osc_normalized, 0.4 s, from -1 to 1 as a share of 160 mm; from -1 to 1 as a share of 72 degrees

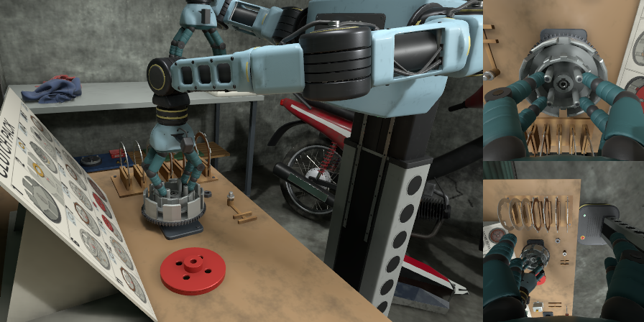R 349 -252 300, 0 0 -100, -100 0 0, 112, tips 19 -66 131, 19 66 131, -19 66 131, -19 -66 131. L 485 -53 78, 0 -1 -100, 100 -1 0, 42, tips 19 29 130, 19 -29 131, -19 -29 131, -19 29 131. Base. Camera 689 562 391, -47 -80 -37, -87 49 6

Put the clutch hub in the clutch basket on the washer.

[0.000, 0.000, 0.000, 0.000, 0.000, 0.000, -1.00, 0.000, 0.000, 0.000, 0.000, 0.000, 0.000, 0.000, 0.000, 0.000, 0.000, 0.000, 0.000, 0.001, -0.003, -0.048, 0.000, 0.000, 0.000, 0.52, 0.000, 0.000, 0.000, 0.000, 0.000, 0.000, 0.000, 0.000, 0.000, 0.000, 0.000, 0.000, 0.000, 0.000, 0.000]
